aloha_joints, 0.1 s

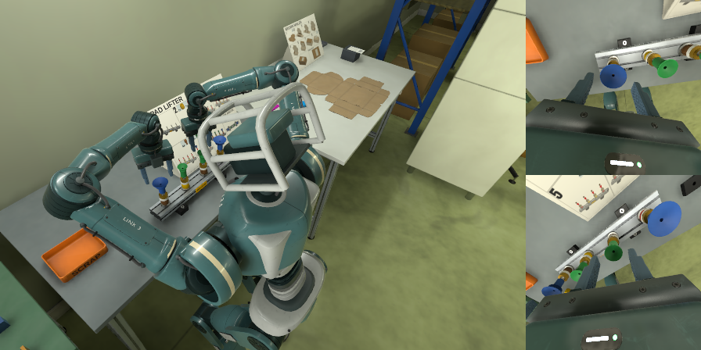R joints -45 144 59 106 -56 82 -100, 417 -160 1019, 0 -1 -100, -38 -92 1, 52. L joints 127 19 -110 97 -55 81 -134, 416 41 1019, 0 0 -100, -38 -92 0, 68. Torso joints 309. Base. Camera -217 431 1734, 37 -60 -71, -81 -58 7
[2.224, 0.331, -1.919, 1.687, -0.968, 1.422, -2.338, 0.62, -0.783, 2.508, 1.035, 1.845, -0.985, 1.424, -1.754, 0.47, 0.309, 0.000, 0.000, 0.000]

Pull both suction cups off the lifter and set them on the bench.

[2.208, 0.333, -1.928, 1.699, -0.985, 1.403, -2.332, 0.62, -0.795, 2.507, 1.025, 1.857, -0.999, 1.401, -1.750, 0.47, 0.309, 0.000, 0.000, 0.000]
